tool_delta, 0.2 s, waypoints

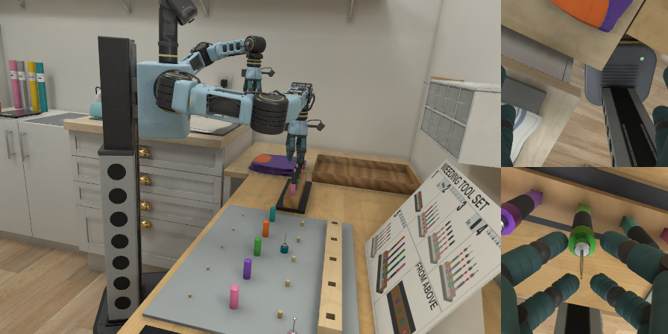R 174 319 1185, 0 100 0, 4 0 -100, 23, tips 18 -20 131, 19 19 130, -19 12 128, -19 -12 128. L 15 168 1510, 0 100 0, 21 0 -98, 112, tips 19 66 131, 19 -66 131, -19 -66 131, -19 66 131. Base. Camera 466, 2 29 96, 100 -6 0

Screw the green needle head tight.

R500500500500500498501t500499500i500500500m500507503r500493503 L500500500500500500500 B500500500
